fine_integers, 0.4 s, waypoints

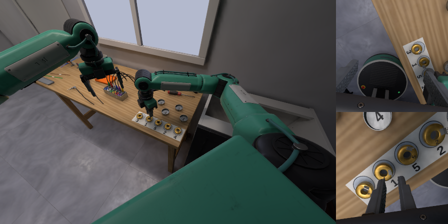R 536 -147 77, -1 0 -100, -99 -13 1, 20. L 615 0 241, 0 0 -100, 0 -100 0, 110. Camera 125 -38 553, 58 -32 -75, -48 -88 0
53617,-14685,7683,23527,-20642,-105,2027,61452,0,24129,-31398,-5,30,11000

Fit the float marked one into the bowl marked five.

53591,-14399,3041,23236,-21103,-135,2027,61455,-16,24123,-31409,-9,10,11000
